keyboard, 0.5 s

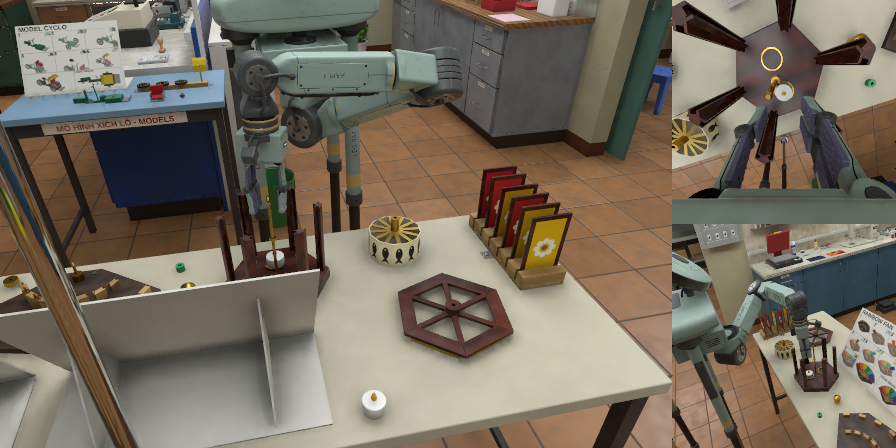R -146 466 807, -1 100 -5, -99 0 17, 42. Base. Camera 644, -2 54 84, 100 3 0

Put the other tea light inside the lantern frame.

> d32 r95 s39 e15 z14
